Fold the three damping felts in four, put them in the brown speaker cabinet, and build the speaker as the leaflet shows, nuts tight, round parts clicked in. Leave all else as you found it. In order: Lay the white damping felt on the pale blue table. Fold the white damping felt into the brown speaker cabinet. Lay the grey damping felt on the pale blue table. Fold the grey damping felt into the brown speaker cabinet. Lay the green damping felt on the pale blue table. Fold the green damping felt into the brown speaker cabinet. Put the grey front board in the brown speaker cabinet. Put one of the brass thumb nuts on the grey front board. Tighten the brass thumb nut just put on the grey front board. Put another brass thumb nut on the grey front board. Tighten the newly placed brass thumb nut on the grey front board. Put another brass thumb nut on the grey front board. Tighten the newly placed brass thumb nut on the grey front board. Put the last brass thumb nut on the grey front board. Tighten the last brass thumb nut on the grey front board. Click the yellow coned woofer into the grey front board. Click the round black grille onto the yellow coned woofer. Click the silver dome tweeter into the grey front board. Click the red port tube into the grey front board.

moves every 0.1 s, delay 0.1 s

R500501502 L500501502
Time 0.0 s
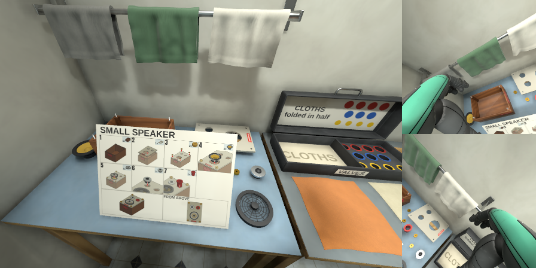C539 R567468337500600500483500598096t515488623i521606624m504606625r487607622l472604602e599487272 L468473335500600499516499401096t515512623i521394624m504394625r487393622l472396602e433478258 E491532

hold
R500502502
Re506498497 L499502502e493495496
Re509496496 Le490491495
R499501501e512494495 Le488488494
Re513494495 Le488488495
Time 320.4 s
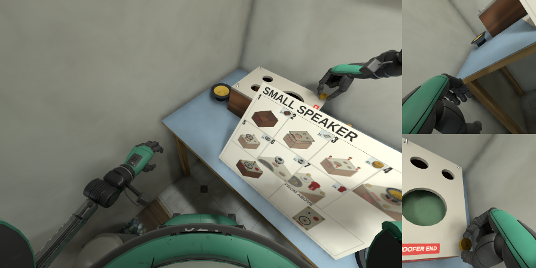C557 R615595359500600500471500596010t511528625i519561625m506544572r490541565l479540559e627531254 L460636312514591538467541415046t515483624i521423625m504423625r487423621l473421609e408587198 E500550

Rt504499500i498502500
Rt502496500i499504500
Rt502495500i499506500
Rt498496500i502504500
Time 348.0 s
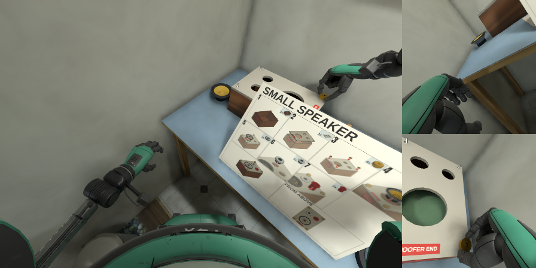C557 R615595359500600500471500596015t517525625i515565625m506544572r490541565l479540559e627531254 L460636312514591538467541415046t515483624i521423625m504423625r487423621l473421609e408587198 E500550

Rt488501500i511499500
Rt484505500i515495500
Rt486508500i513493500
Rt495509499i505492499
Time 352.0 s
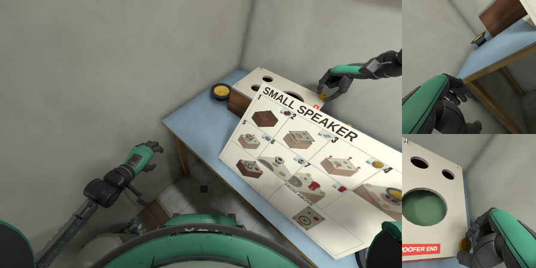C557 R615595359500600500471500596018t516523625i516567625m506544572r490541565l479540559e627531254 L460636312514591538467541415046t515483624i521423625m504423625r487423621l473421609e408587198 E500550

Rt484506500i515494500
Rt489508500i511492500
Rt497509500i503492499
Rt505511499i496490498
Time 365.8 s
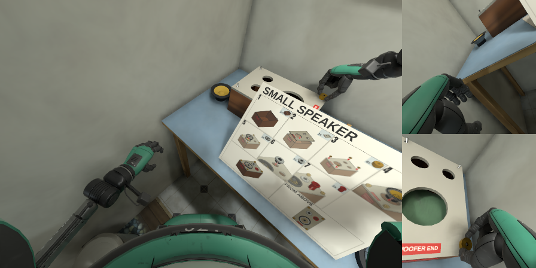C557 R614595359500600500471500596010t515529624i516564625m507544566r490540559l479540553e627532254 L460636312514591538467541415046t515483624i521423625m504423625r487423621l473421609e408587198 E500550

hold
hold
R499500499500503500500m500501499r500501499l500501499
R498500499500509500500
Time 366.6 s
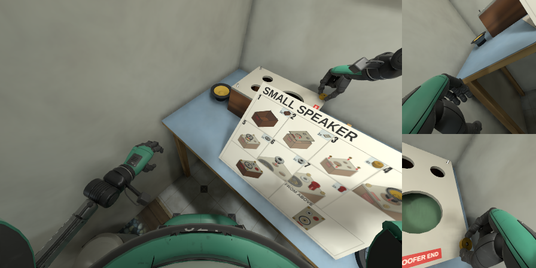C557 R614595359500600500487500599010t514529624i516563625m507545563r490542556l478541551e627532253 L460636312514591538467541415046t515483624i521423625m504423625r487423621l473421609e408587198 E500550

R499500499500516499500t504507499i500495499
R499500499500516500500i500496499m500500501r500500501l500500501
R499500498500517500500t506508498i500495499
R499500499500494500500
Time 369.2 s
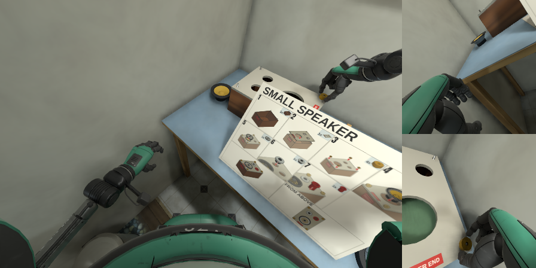C557 R615595359500600500505500600017t515524624i515570625m506543574r490540566l478539560e628532252 L460636312514591538467541415046t515483624i521423625m504423625r487423621l473421609e408587198 E500550

R498500499500499500500
hold
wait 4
R498500498
hold
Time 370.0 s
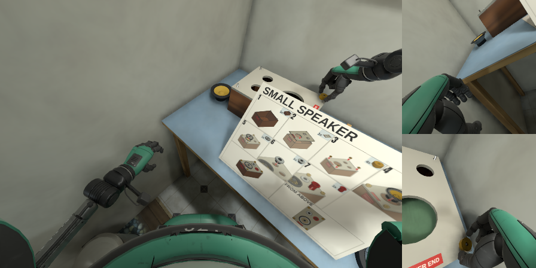C557 R615595359500600500504500600017t515524624i515570625m506543574r490540566l478539560e628532252 L460636312514591538467541415046t515483624i521423625m504423625r487423621l473421609e408587198 E500550

hold
hold
Rt500505500i500495500
hold
Rt500505500i500495500
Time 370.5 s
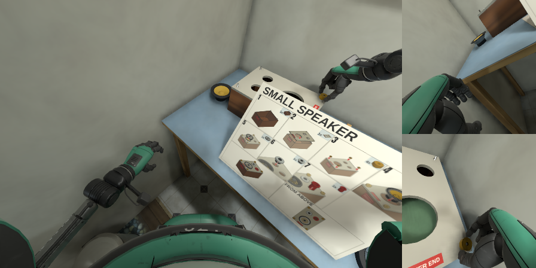C557 R614595359500600500504500600014t515526624i515567626m506543574r490540566l478539560e628532252 L460636312514591538467541415046t515483624i521423625m504423625r487423621l473421609e408587198 E500550

Rt500502500i500495500
Rt500500499i500499500
Rt500505499i500495499r500500499l501500499
Rt501510498i501490497m500500497r500500497l501500497
Rt501513497i502487496
Rm500500497r500500497l501500497
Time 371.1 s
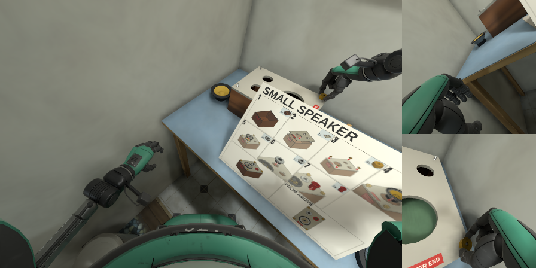C557 R614595359500600500504500600010t515529624i515564625m506543572r490540564l479539558e628532252 L460636312514591538467541415046t515483624i521423625m504423625r487423621l473421609e408587198 E500550

Rt501514496i502487496m500500497r500500497l501500497
Rm500500497
Rm500500497r500500497l500500498
R499500499
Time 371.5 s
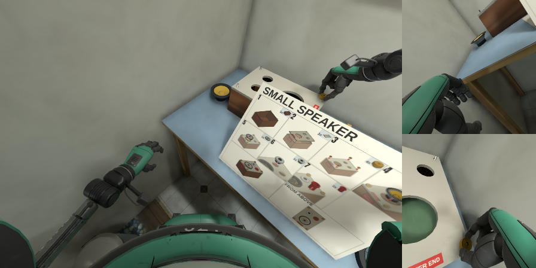C557 R614595359500600500504500600009t515529624i516563625m506544568r490540560l479539554e628532252 L460636312514591538467541415046t515483624i521423625m504423625r487423621l473421609e408587198 E500550

Rm500500497r500501497l500501498
hold
Rm500500497r500501498l500501498
hold
hold
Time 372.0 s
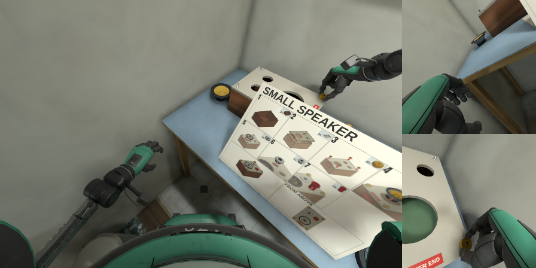C557 R615595359500600500503500600009t515529624i516563625m506544564r490541557l479541552e628532252 L460636312514591538467541415046t515483624i521423625m504423625r487423621l473421609e408587198 E500550

R499500499500502499500m500501498r499501499l500501499
R499500499500506499500
R499500499500510500500
R499500499501512500500r500501499
R499500499501512500500
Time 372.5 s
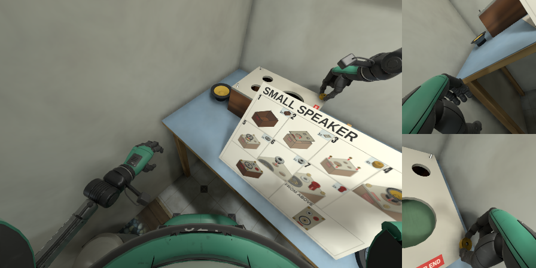C557 R614595359500600500511500599010t514529624i516563625m506545563r490542556l478541551e628532253 L460636312514591538467541415046t515483624i521423625m504423625r487423621l473421609e408587198 E500550

R499500499500511500500
R499500499500511500500
R499500498500512499500t504513497
R499500498500512499500
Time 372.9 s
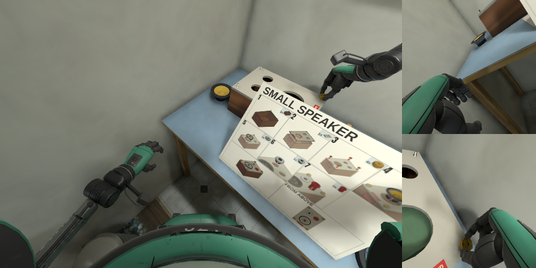C557 R614595359500600500527500596010t512529624i516563625m506545562r490543556l478542551e627532253 L460636312514591538467541415046t515483624i521423625m504423625r487423621l473421609e408587198 E500550

R499500498500510500500
R499500498500507500500
R499500499500505500500
R499500499500504499500
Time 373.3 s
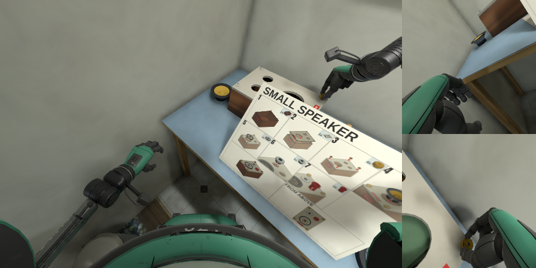C557 R614595359500600500540500592008t514531624i516563625m506545562r490543556l478542551e627531255 L460636312514591538467541415046t515483624i521423625m504423625r487423621l473421609e408587198 E500550

R499500498500504499500
R499500498500504500500
R499500499500504500500t505511497
R499500499500504500500
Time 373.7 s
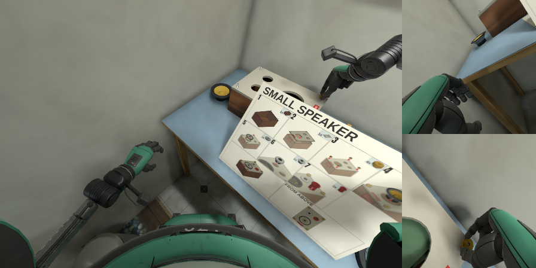C557 R614595359500600500545500589007t513531624i516563625m506545562r490543556l478542551e626531256 L460636312514591538467541415046t515483624i521423625m504423625r487423621l473421609e408587198 E500550

R499500498500504500500
R499500498500504500500
R499500499500504500500
R499500499500504500500
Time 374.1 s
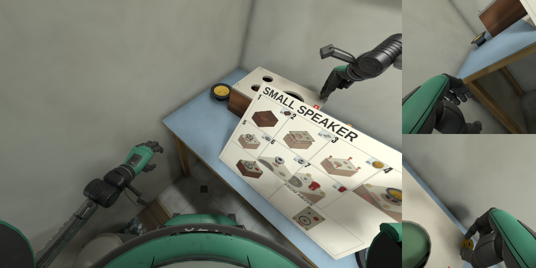C557 R613595359500600500550500587007t514532624i516563625m506545562r490543556l478542551e626531257 L460636312514591538467541415046t515483624i521423625m504423625r487423621l473421609e408587198 E500550

R499500499500504500500
R499500499500504499500
R499500499500504499500
R499500498500504500500
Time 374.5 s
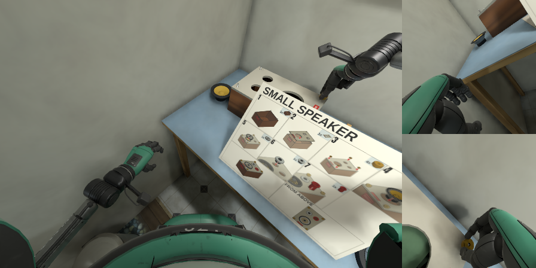C557 R613595360500600500554500584007t514531624i516562625m506545562r490543556l478542551e625531258 L460636312514591538467541415046t515483624i521423625m504423625r487423621l473421609e408587198 E500550

R499500498500504500500
R499500499500504500500
R499500498500506500500t499506498i501488496
R499499498500509500500t498507498i501488496
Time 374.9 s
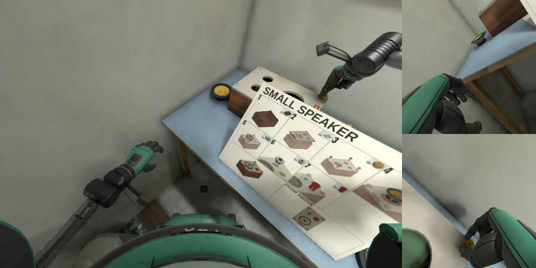C557 R613595360500600500559500581003t518535623i516561625m506545562r490543556l478542551e625531259 L460636312514591538467541415046t515483624i521423625m504423625r487423621l473421609e408587198 E500550

R499500499500511499500
R499500499500511499500t499506498
R499499498500511500500t500507498
R500499498500512500500
